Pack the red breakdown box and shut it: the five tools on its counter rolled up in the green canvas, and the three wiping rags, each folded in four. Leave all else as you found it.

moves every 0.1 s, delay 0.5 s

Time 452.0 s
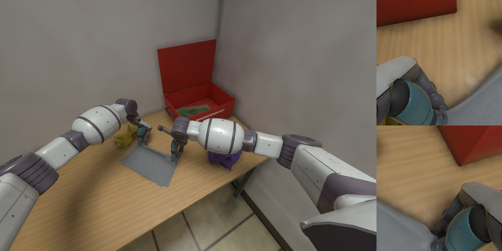C546 R479682361470586459530550581000t521544654i531561655m505560654e597613322 L430681389480586453445450432000t522453654i529436655m507440654e384603295 E488545

hold
hold
hold
hold
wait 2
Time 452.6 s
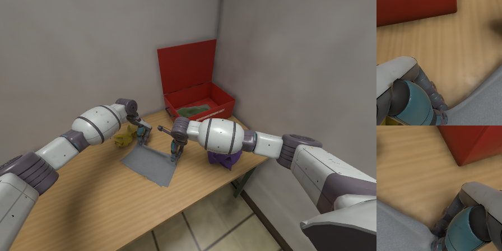C546 R479682361470586459530550581000t521544654i531561655m505560654e597613322 L430681389480586453445450432000t522453654i529436655m507440654e384603295 E488545

hold
hold
hold
hold
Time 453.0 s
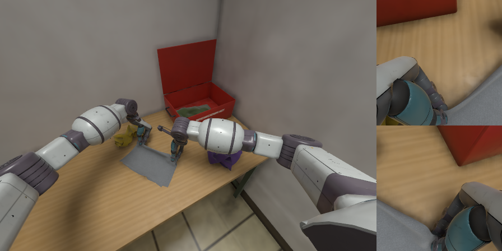C546 R479682361470586459530550581000t521544654i531561655m505560654e597613322 L430681389480586453445450432000t522453654i529436655m507440654e384603295 E488545

hold
hold
hold
hold
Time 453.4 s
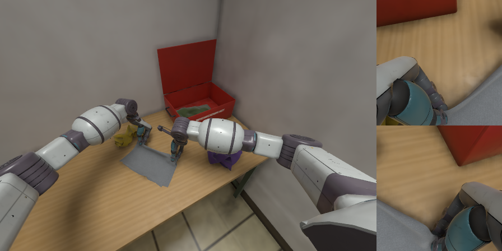C546 R479682361470586459530550581000t521544654i531561655m505560654e597613322 L430681389480586453445450432000t522453654i529436655m507440654e384603295 E488545

hold
hold
hold
hold
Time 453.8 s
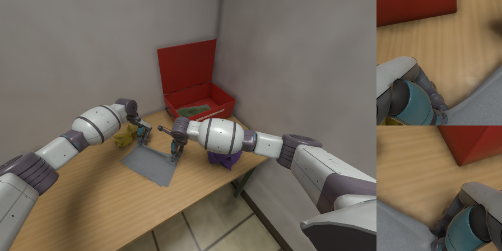C546 R479682361470586459530550581000t521544654i531561655m505560654e597613322 L430681389480586453445450432000t522453654i529436655m507440654e384603295 E488545

hold
hold
hold
hold
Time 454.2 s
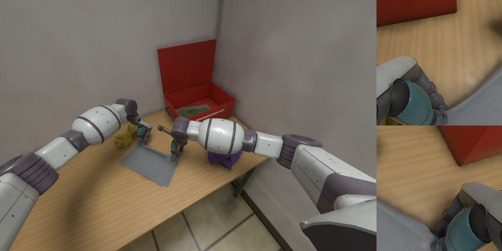C546 R479682361470586459530550581000t521544654i531561655m505560654e597613322 L430681389480586453445450432000t522453654i529436655m507440654e384603295 E488545

hold
hold
hold
hold
hold
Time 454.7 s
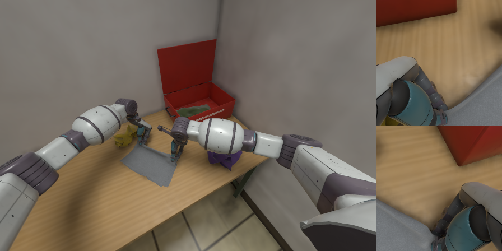C546 R479682361470586459530550581000t521544654i531561655m505560654e597613322 L430681389480586453445450432000t522453654i529436655m507440654e384603295 E488545

hold
hold
R498495497 L498495497501500500500
R496489493501500500500 L496490493
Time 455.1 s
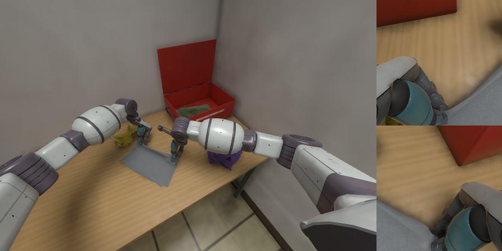C546 R479682361470586459530550581000t521544654i531561655m505560654e597613322 L430681389480586453445450432000t522453654i529436655m507440654e384603295 E488545

R494483489502500499500 L493483489501500499500
R493480485e498494505 L492480486501500499500
R491478484502500499500e496494507 L491478484502500499500
R491478484502500499500e495495506 L491478484502500498500
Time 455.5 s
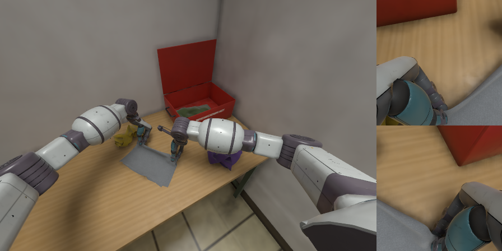C546 R479682361470586459530550581000t521544654i531561655m505560654e597613322 L430681389480586453445450432000t522453654i529436655m507440654e384603295 E488545

R490480483502499498500e493497505 L491479484502500498500
R490479484502499498500e491497506 L491478484502500498500
R490479483502500498500e490497506 L491479483502500498500
R490481481502500498500e490499506 L490482481502499498500
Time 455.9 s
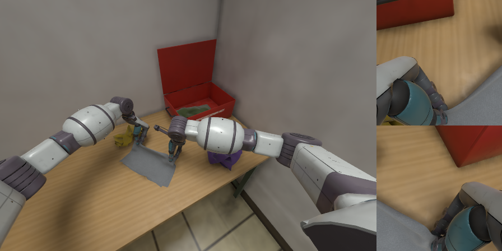C546 R477675356471587461531548582000t521544654i531561655m505560654e596612323 L427674384480587455445452431000t522453654i529436655m507440654e378602291 E488545

R489480481502500498500e488498506 L489481482502500498500
R489481481503500498500e487498506 L489481482502500498500
R489482480503500498500e485499506 L489482481502500498500
R489483480503500498500e484500507 L489482480503500498500
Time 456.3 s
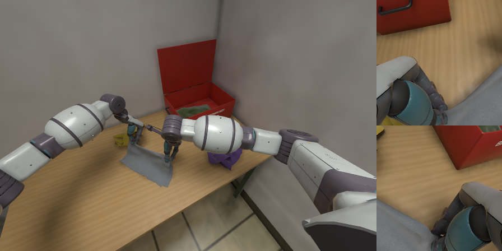C546 R473666350473589464531544584000t521544654i531561655m505560654e594610326 L423665378482589459444456430000t522453654i529436655m507440654e368599284 E488545

R489482480503500498500e482499507 L489482480503500498500
R488481480503500498500e481497508 L489482481503500498500
R488481481502499498500e481489512 L489481482502500498500
R489481482502499498500e482480517 L490481482502500498500
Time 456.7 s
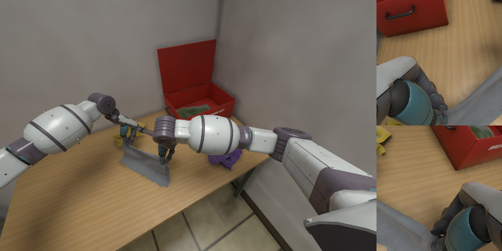C546 R469659343475591468533539586000t521544654i531561655m505560654e590610328 L419658371484591462443460428000t522453654i529436655m507440654e360597276 E488545

R490480483502500498500e483473520 L491480483502500498500
R491479484e483472519 L491479484
R492482486501500499500e485476515 L492481487501500499500
R495487490e488482511 L494487490
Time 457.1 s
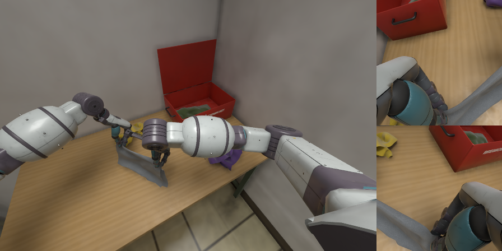C546 R465652335477593472534534588000t521544654i531561655m505560654e583609331 L415650363486593467442465426000t522453654i529436655m507440654e352594266 E488545

R498492495e493489507 L497493495
Re497495503
hold
R500500501
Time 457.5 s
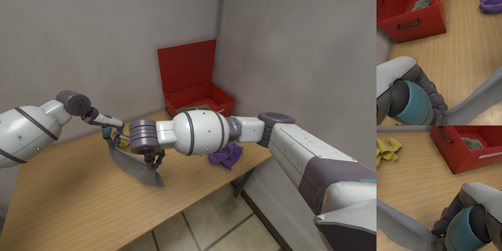C546 R461644328479594475534531589000t520544654i531561655m505560654e576600338 L411642356488594469441468425000t522453654i529436655m507440654e346590258 E488545

hold
hold
hold
hold
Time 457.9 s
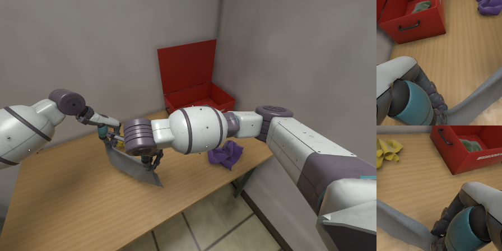C546 R460641326480595475534531589000t520544654i531561655m505560654e573595341 L410640354488595470441469425000t522453654i529436655m507440654e344588255 E488545

hold
hold
hold
hold
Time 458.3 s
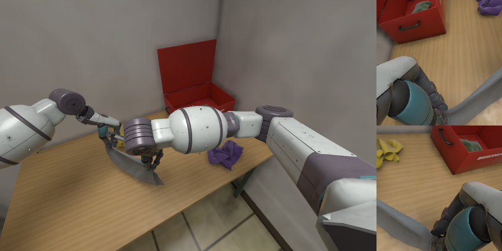C546 R460641326479595475534531589000t520544654i531561655m505560654e573595341 L410640354488595470441469425000t522453654i529436655m507440654e344588255 E488545

hold
hold
hold
hold
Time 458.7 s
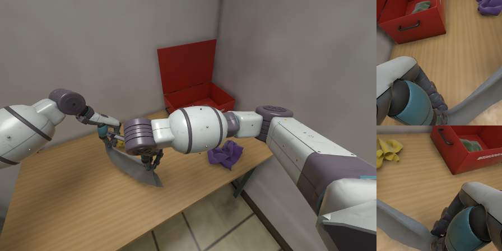C546 R460641326479595475534531589000t520544654i531561655m505560654e573595340 L410640354488595470441469425000t522453654i529436655m507440654e344588255 E488545

hold
hold
hold
hold
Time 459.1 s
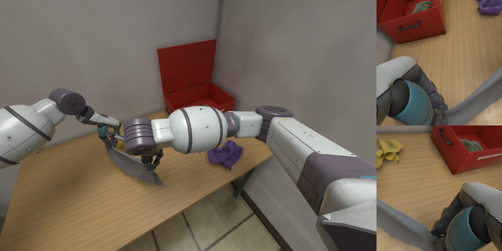C546 R460641326479595475534531589000t520544654i531561655m505560654e573595341 L410640354488595470441469425000t522453654i529436655m507440654e344588255 E488545

hold
hold
hold
hold
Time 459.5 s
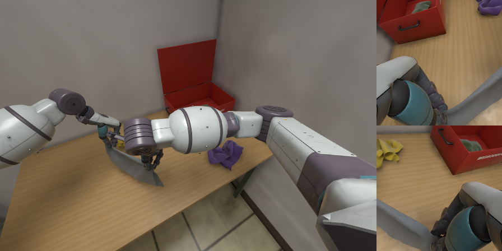C546 R460641326479595475534531589000t520544654i531561655m505560654e573595341 L410640354488595470441469425000t522453654i529436655m507440654e344588255 E488545

hold
hold
hold
hold
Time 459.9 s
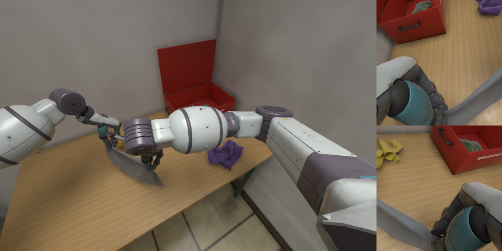C546 R460641326479595475534531589000t520544654i531561655m505560654e573595341 L410640354488595470441469425000t522453654i529436655m507440654e344588255 E488545

hold
hold
hold
hold
hold
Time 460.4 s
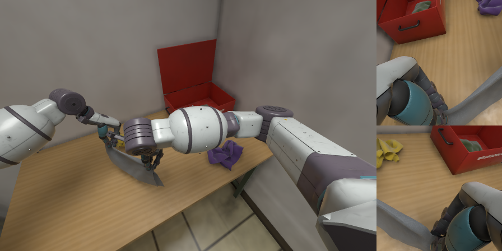C546 R460641326479595475534531589000t520544654i531561655m505560654e573595341 L410640354488595470441469425000t522453654i529436655m507440654e344588255 E488545

R500501500
R500505501e501497501 L500505501
R501510502e503493502 L501510502
R503516505e506489503 L503517504
R504519508499500501500e509494501 L504520507
R506521510e512501497 L505523509499500501500
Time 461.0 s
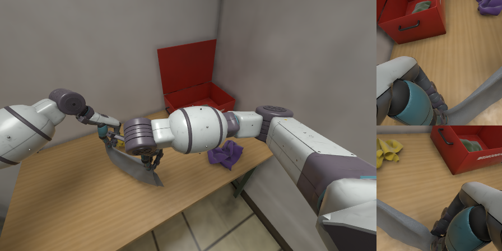C546 R460641326479595475534531589000t520544654i531561655m505560654e573595341 L410640354488595470441469425000t522453654i529436655m507440654e344588255 E488545

R507521511498500501500e514506495 L506522511498500501500
R508518514498500501500 L508517514498500501500
R509517515498500501500 L509516515498500501500
R510515517498500502500 L510516517498500502500
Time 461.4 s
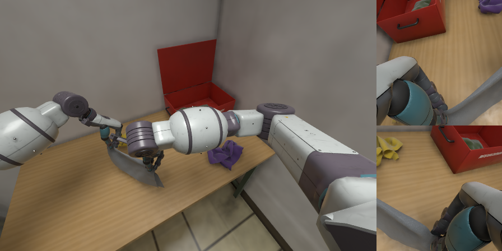C546 R461646328480595475534531589000t520544654i531561655m505560654e574593341 L411644356489595470441469425000t522453654i529436655m507440654e345589256 E488545

R510514518498500502500 L509515517498500502500e514504520
R510515518498500502500 L510515517498500502500
R510515517498500502500 L509514517
R510515516498500501500 L510516516498500501500
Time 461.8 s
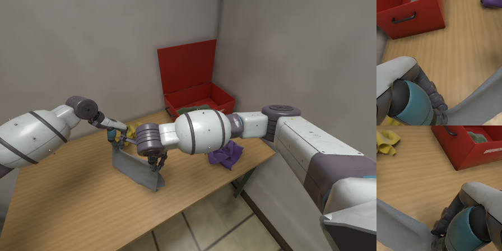C546 R463654332479594472534534588000t520544654i531561655m505560654e579594340 L413652360488594467442466426000t522453654i529436655m507440654e349593261 E488545

R510515517498500501500e513508493 L509515517498500502500
R509514517498500502500e512509492 L510514518498500502500
R510516517498500502500 L509516517498500502500
R510515517498500502500 L510515516
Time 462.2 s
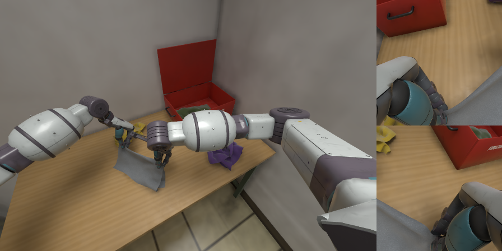C546 R467660339477592469533537587000t520544654i531561655m505560654e585595338 L417658367486592464443463427000t522453654i529436655m507440654e355596269 E488545

R509515517 L509514517499500502500
R509515515498500501500 L508515515498500502500
R508515514498500501500 L508515514
R508513513498501502500 L507513513499500501500
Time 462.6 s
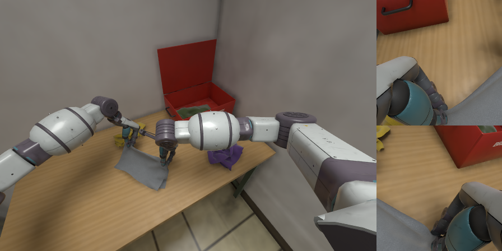C546 R471666345475591466532541585000t520544654i531561655m505560654e591597334 L421665373484590460443459429000t522453654i529436655m507440654e362599277 E488545

R508514512 L507514512499500501500
R507513512498500501500 L507513512498500501500
R507514512498500501500 L507514512498500502500
R507514513498500501500 L506514512
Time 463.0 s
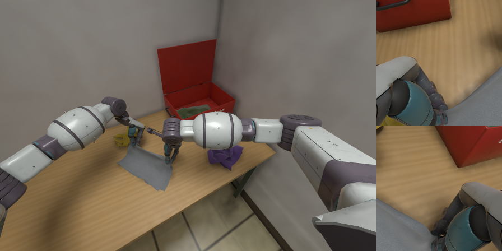C546 R474672352474589463531544584000t520544654i531561655m505560654e594599332 L425671380483589458444456430000t522453654i529436655m507440654e369601284 E488545

R507514512499500501500e503500498 L507514512499501501500
R505511510499500501500 L505511510499501501500
R504508507499500501500 L504508507499500501500
R503506504 L502505503
